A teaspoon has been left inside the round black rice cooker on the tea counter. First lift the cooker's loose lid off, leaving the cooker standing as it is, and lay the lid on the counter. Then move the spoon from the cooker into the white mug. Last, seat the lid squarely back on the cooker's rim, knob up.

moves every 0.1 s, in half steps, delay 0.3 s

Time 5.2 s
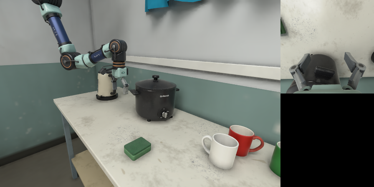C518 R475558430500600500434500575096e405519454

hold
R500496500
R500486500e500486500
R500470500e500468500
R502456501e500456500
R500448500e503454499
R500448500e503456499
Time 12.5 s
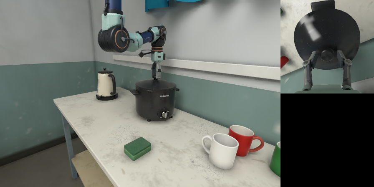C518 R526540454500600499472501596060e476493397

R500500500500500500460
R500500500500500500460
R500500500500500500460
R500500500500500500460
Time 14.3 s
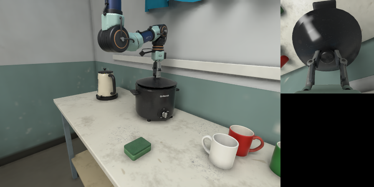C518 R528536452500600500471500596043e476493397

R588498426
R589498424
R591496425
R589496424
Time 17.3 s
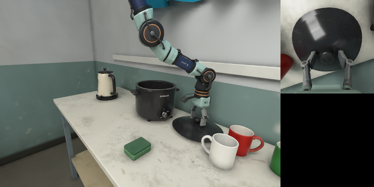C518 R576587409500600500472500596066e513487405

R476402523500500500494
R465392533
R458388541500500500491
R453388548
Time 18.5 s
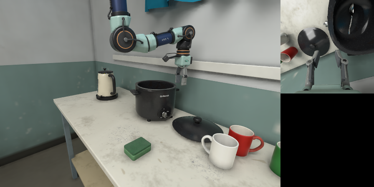C518 R554541432502600500472501596047e483493403

R428502570
R462500536
R490500509
hold
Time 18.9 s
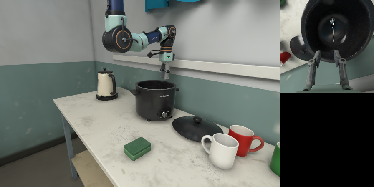C518 R536539451501600499472501596040e479493401

hold
R505534504500496500497
R512568507500494500495
R515586506
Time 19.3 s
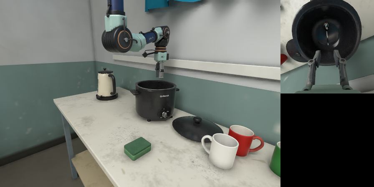C518 R531539455500600500472500596040e479493400

R515586506502496501496
R512586507503494499500
R514584508501494498500
R511582504501496498500
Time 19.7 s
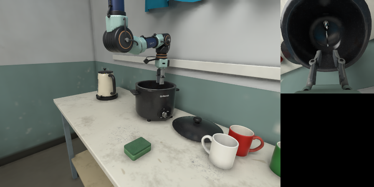C518 R533550456500600499470500595035e480493402

R507572503
R502546501501498498500
R500516500
hold
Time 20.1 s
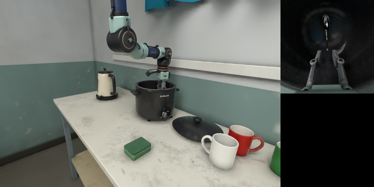C518 R536568458499600499466500594031e483493405

hold
R500524500
R501546498
R499544497
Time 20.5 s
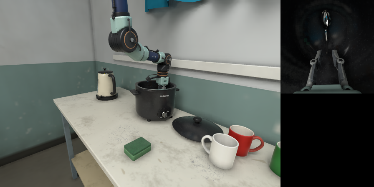C518 R536574458500600500465500594031e484493406

R499530497
R498514499
R500504500
hold
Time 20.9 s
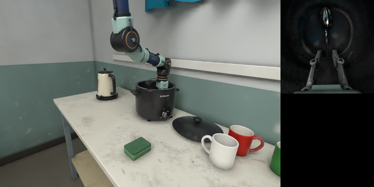C518 R536581457500600500465500594031e486493408

R500502500500500500469
hold
hold
hold
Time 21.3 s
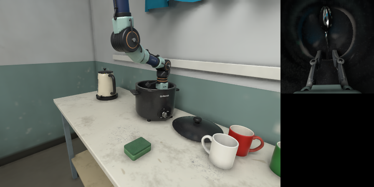C518 R536582457500600500465500594031e486493408

hold
hold
hold
hold
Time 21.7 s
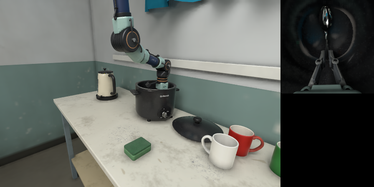C518 R536582457500600500465500594008e486493408

R500484500
R500460500
R500428500
R500406500
R500390500
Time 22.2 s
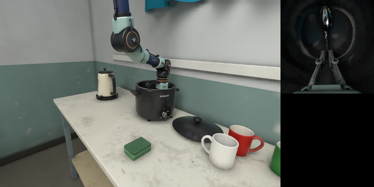C518 R536581457500600500465500594008e486493408

R500386500
R500380500
R503386493500500500500
R522416457508498497500
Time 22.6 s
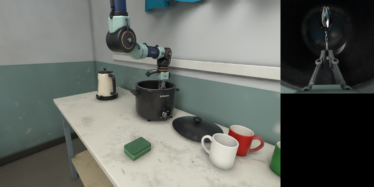C518 R536563457501600500465500594008e482493404

R542448418516498492500
R554476392520502487500
R556488387523508481500
R558494383522512477500
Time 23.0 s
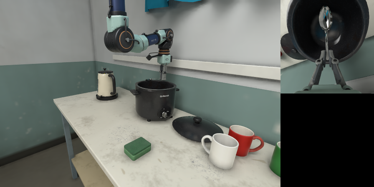C518 R537541454502600503465498594008e480493402

R558496383522516472500
R561498382520520467500
R561500380516522461500
R561502382511524457500
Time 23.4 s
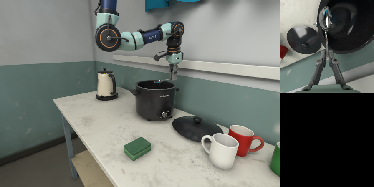C518 R548537431513597520468485593008e468492399

R561502380508526454500
R560504378502528451500
R559508381498528452500
R560512378493530452500
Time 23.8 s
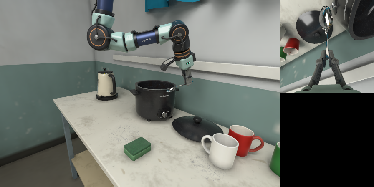C518 R561537408540587529476479595008e462491406

R561514376488530454500
R558516379484532459500
R556520378483534461500
R549522388484534470500
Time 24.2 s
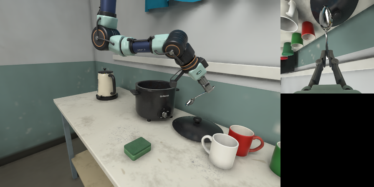C518 R573539383571568519488485598008e467492411

R542520402485532479500
R523512443489522489500
R507506477
R499502497
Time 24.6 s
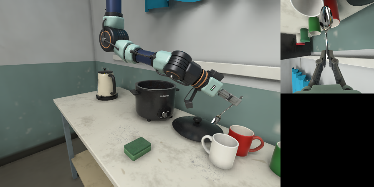C518 R584543359588547496507496600008e476493407

hold
R499504502
R497530501
R493560501
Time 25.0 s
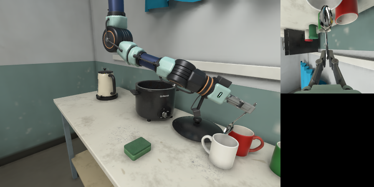C518 R587544351589542486516500599008e479493404

R489576500
R487580499
R487576499
R489572500
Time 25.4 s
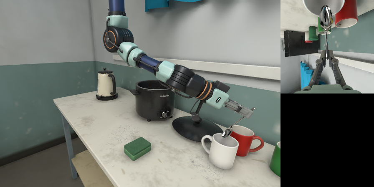C518 R587550352590542486516500599008e480493403

R491558501
R496540500
R497522501
hold
